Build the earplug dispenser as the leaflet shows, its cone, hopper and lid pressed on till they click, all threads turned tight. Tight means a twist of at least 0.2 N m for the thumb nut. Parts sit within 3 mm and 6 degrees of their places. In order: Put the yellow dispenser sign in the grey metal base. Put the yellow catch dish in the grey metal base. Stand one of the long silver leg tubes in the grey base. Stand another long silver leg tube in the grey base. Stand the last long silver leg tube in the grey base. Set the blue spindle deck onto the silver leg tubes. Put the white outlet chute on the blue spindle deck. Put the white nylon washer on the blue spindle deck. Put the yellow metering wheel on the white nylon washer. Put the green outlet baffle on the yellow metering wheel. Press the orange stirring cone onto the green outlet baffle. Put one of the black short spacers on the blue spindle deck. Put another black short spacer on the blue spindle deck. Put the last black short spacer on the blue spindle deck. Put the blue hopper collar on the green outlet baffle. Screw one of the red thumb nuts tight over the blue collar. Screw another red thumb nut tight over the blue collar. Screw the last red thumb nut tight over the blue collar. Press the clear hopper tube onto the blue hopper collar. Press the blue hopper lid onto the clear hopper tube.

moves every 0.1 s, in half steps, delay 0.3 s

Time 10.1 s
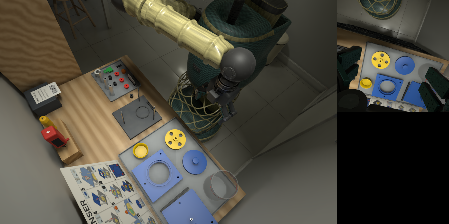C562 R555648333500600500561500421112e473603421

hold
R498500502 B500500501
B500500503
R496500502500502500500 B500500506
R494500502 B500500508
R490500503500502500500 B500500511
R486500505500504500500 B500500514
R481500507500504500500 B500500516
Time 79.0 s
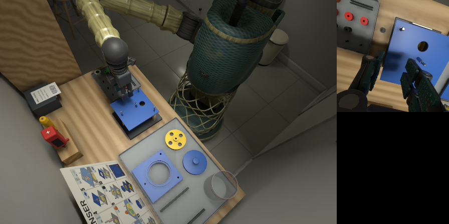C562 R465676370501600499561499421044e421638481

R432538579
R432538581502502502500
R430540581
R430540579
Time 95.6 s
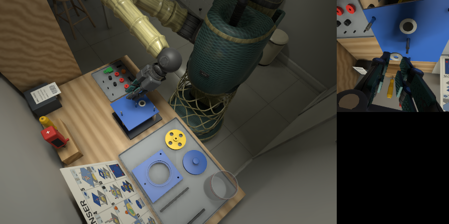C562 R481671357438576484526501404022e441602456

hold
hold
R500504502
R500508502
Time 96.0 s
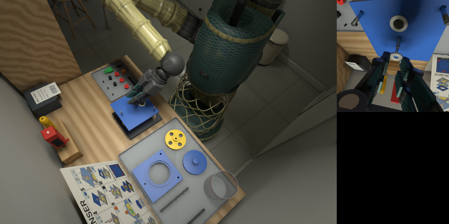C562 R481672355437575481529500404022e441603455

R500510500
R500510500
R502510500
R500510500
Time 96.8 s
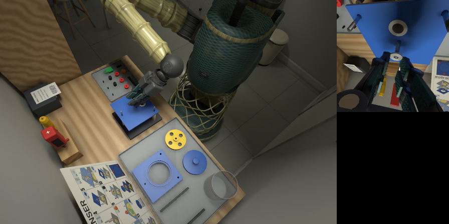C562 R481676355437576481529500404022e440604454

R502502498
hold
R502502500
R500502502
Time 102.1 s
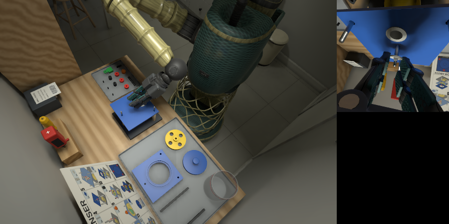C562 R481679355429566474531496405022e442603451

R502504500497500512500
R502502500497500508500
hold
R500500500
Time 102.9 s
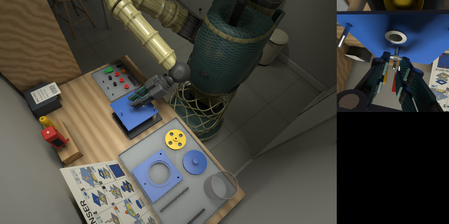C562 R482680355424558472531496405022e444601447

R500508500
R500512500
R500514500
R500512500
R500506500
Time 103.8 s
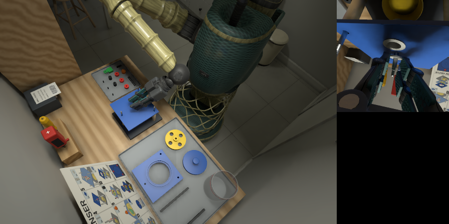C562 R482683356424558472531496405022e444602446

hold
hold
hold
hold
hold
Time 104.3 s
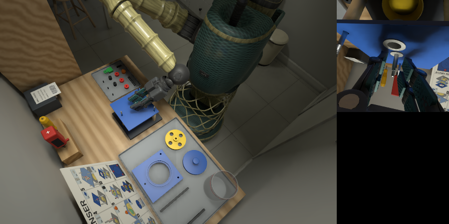C562 R482683356424558472531496405030e444602446

R502480500
R502460500e503488518
R502448500e504482524
R504448496502500498500e520462527
R521456483505500488500e535450515
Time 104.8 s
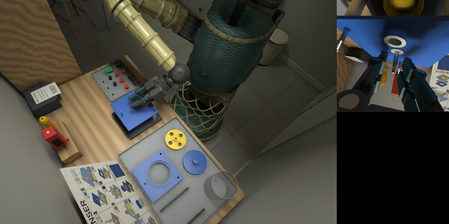C562 R482679356424558472531496405030e444601448

R546466471508500476514
R565484458512502467500
R576500451515502459500
R582514448515502455500
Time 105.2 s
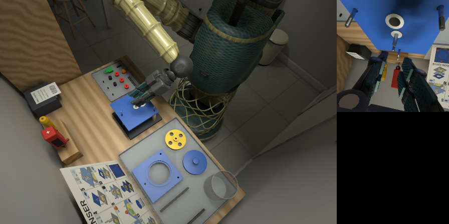C562 R487669352429566474531496405032e449593450

R586528448515502455500e499538432
R584546448515500455500e493552423
R582562448515500453500e489562423
R584570448515502453500e490570421
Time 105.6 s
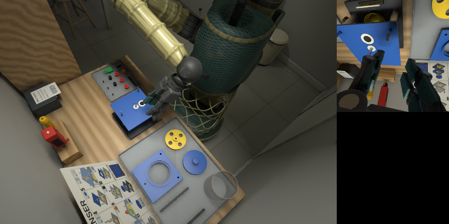C562 R504672342453587484528498404044e451597437

R582574450515502455500e492578421
R571576457513500461500e491578433
R555572466508500469500e490572447
R531560482503500482500
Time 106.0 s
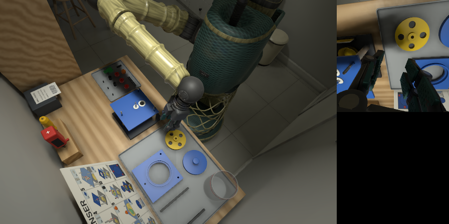C562 R523686330485599496526500404044e450611420

R510548495
R502528502
R500510502
hold
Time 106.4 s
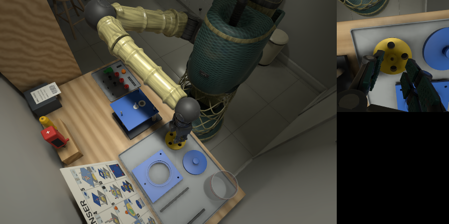C562 R530699325500600500526500404044e448622412

R500500500
R500502500500500500492
R498514500
R498526502
R500532502
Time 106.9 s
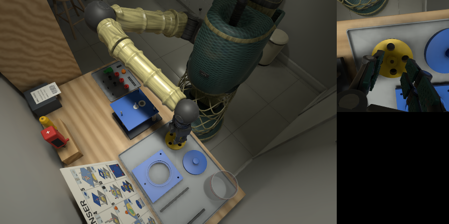C562 R530700326500600500526500404042e448622412

R500532500
R500524500
R500514500
hold
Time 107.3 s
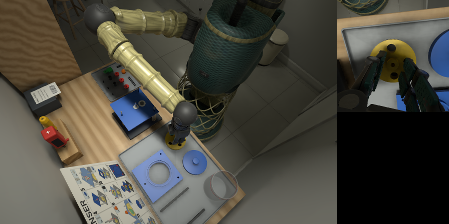C562 R530707326500600500527500404036e447625411

hold
R502500500500502500464
hold
R500500500
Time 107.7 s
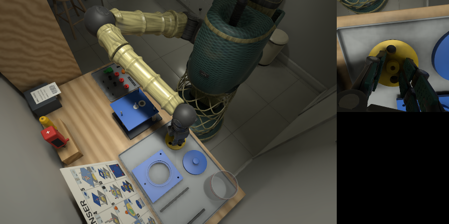C562 R530709326500600500526500404036e447626410

hold
hold
hold
R502476500
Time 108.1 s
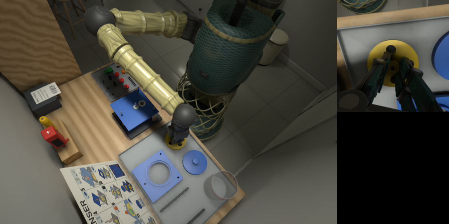C562 R530709326500600500526500403020e447626410

R502452500
R500430500
R496418502
R479408513
R458406529
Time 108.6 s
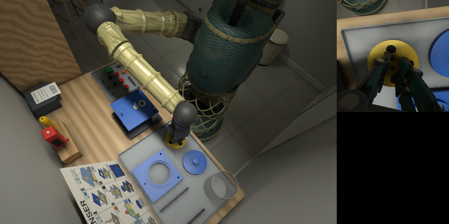C562 R530702326500600500526500403020e448622412

R437408542
R423416547
R418432550502498500500
R418446550e462506582
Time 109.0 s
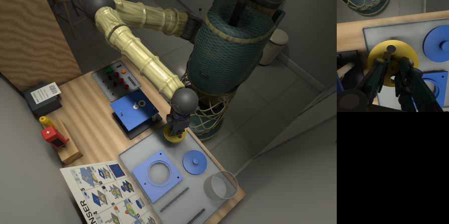C562 R523682330500600499526499403020e445614425

R418468550
R418486550
R418498552
R420506551
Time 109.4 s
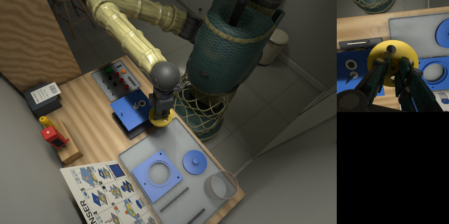C562 R505668341500600499526499404020e436615443

R431514543
R448518532
R473518516
R494514504
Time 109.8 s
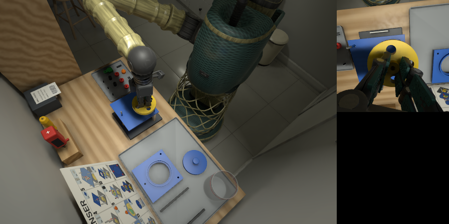C562 R488668352500600500526500404020e430620460

R502508498
hold
hold
hold
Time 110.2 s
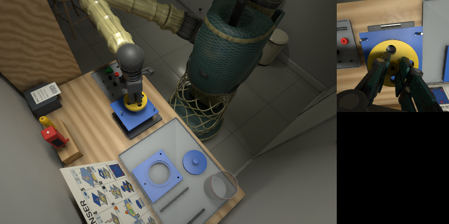C562 R482671355500600500526500404020e428622463

R500500500
R498502498
R498506498
R500508500
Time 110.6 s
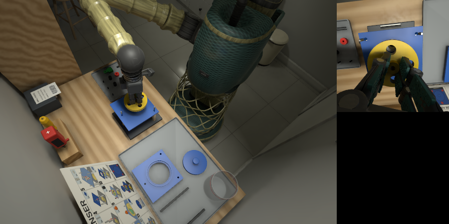C562 R482672355500600500526500404020e428622463

R502510500
R502510500
R500510500
R500510500
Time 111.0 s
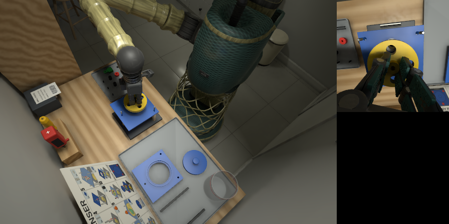C562 R482674355500600500526500404020e428623463

R500510500
R502508500
hold
hold
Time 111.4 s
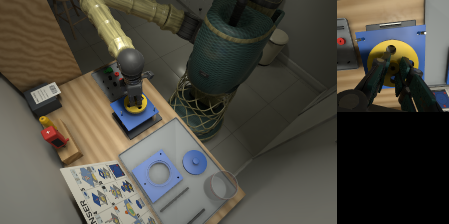C562 R482676355500600500526500404020e427624463

hold
R500518498
R500534498
R500530500
R500514500
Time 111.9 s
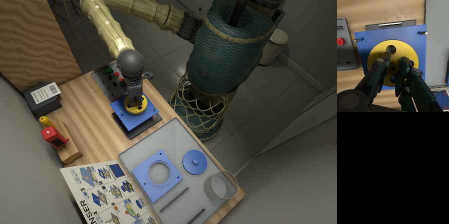C562 R482677355500600500526500404020e427625462

R502504500
hold
hold
R502500500500500500512
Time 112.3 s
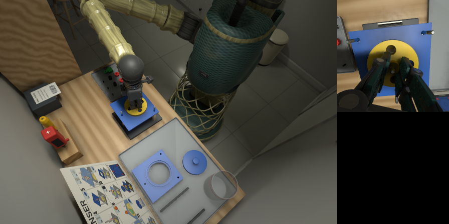C562 R482683355500600500526500404020e426626462

hold
hold
hold
hold
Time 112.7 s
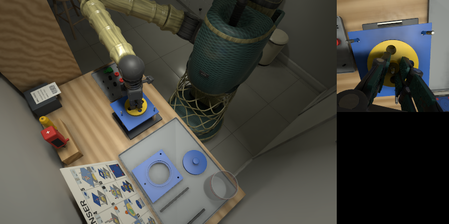C562 R482683355500600500526500404026e426626462

hold
R500486500e498504498
R500472500e500498500
R500466500e504490500
R500466502500498500500e506486502
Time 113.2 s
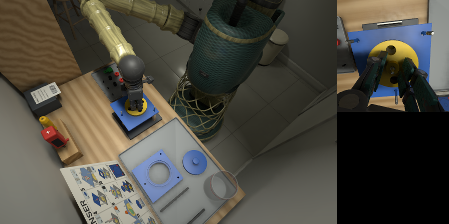C562 R482682355500600500526500404032e426627462

R493472512
R482482525500496500512
R469492540500492500500
R458502551500490500500
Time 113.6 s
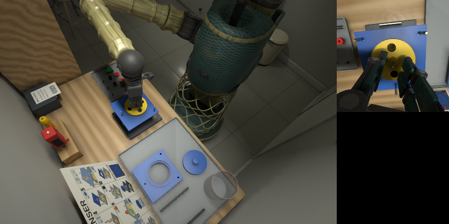C562 R482675356500600500527500404032e427624464

R447514566500488500500
R438524580502486500500
R434532586502486500500
R434538582500484500500
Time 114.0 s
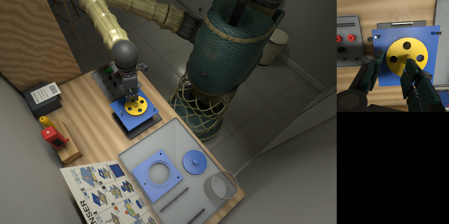C562 R474674365500600499533500406044e424629478

R434544582500484500500e493566600
R434548584502486500500
R434550584502486500500
R436550584502484502500
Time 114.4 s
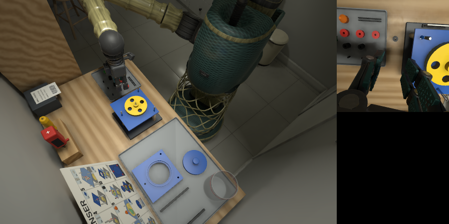C562 R459682384500600499544499410044e422642501

R436548582500484502500
R438546580500486500500
R445544570502488500500
R454540559502490500500
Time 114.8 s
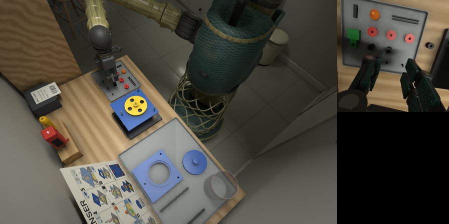C562 R445693402500600500554500416044e424656523

R467534542502492502500
R478526531500494502500
R489512515
R498502504
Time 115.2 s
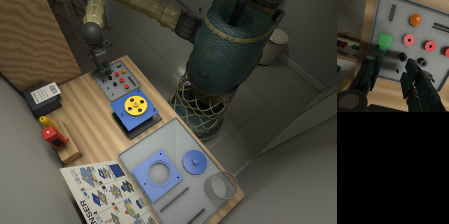C562 R433703417501600500561499421044e429665537

hold
hold
hold
hold
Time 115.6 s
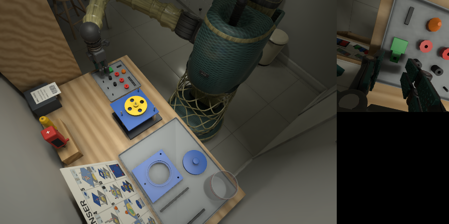C562 R431705420500600499563500422044e430667540

R502498498
hold
hold
hold
R500506498500504500484
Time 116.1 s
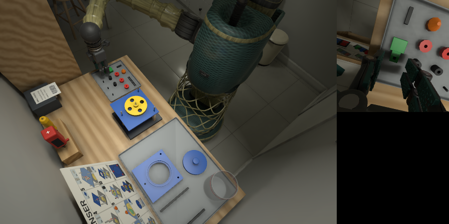C562 R431705420500600500563500422044e430667540

R500514498500506500500
R500518500
R502516500
R502514500
R502510500
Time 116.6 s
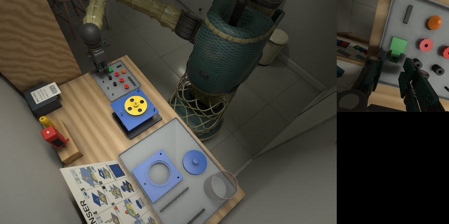C562 R431707420500600500561500421028e430667540

R500506500
hold
hold
R502498500500500500481
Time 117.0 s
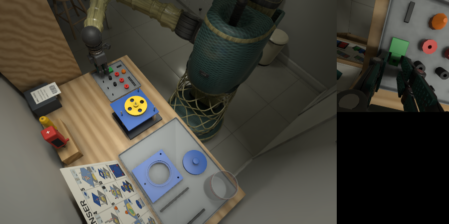C562 R431710420500600500561500421028e431668540

hold
hold
hold
hold
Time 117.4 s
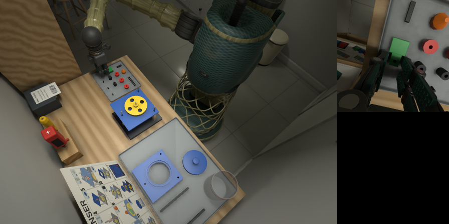C562 R431710420500600500561500421019e431668540

hold
R502484498
R504470494
R518458477
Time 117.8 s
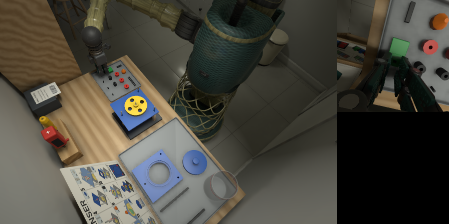C562 R431710420500600500561500421017e431668540

R533450456
R549442433502500500500e471456426
R560438420e470446410
R562436416
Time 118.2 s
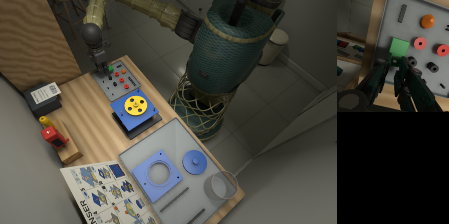C562 R434702415500600500561500421017e428663534

R562434416
R564436416
R564438416
R562444416
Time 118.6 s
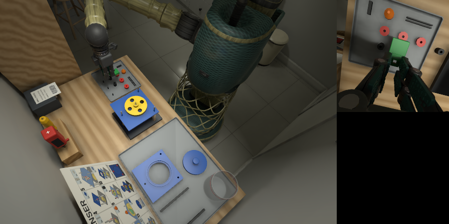C562 R447688397500600501561501420017e423650514

R562452416498498500500e503448402
R562460416e505458402
R562470418
R560486418
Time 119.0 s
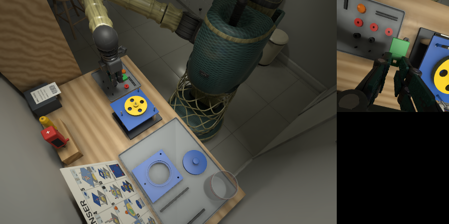C562 R461676379500600500561500421017e422636491

R560498418
R553508430
R540512447
R522512471
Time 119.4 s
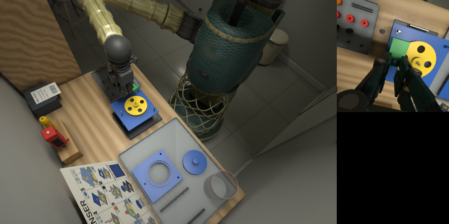C562 R474672360500600500561500421017e425627470

R507512492
hold
hold
hold
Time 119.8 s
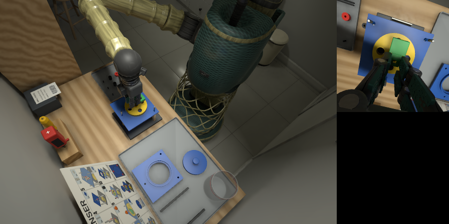C562 R480674353500600500561500421017e427626461

hold
R500502500
R500506500498498500500
R500508500
R500510500
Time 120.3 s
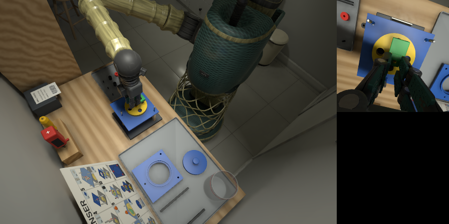C562 R480675353500600500561500421017e427626461

R500510500
R500510500
R502512500
R502508500
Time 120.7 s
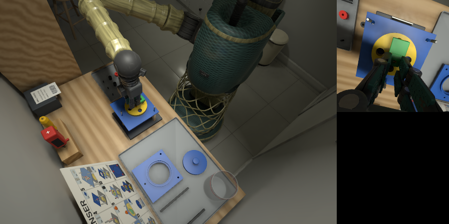C562 R480677353500600499562499422017e426627462

R500504498
hold
R502500498
R504500500
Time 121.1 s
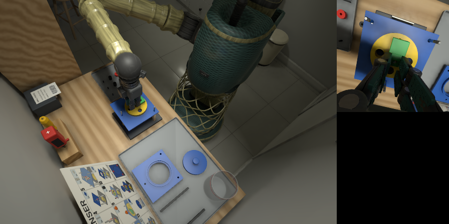C562 R480679353500600499562499422017e426628462

R502500502
hold
R498502500
hold
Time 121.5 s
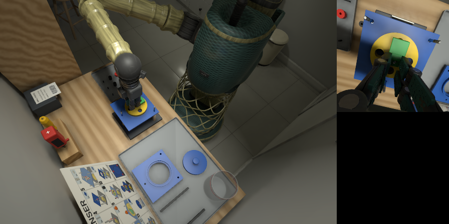C562 R480679353500600499562499422017e426628462

R502504498
hold
R502504500
hold
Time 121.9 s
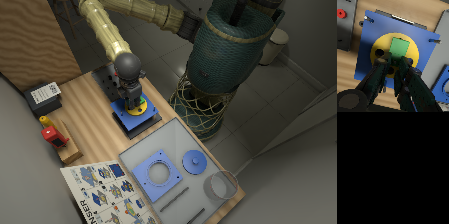C562 R479679353500600499562499422017e426628462

hold
hold
R500500500500500500511
hold
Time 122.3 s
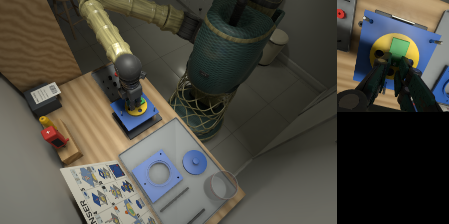C562 R480680353500600499562499422017e426628462

hold
hold
hold
hold
R502480498
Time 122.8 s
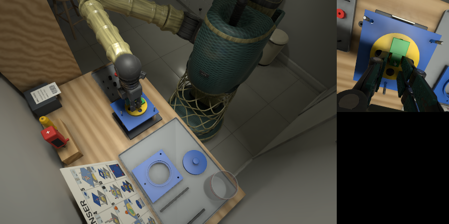C562 R480680353500600499562499422028e426628462

R500462502
R494462524
R487474549500500500516e491508549
R476486579
R469496598
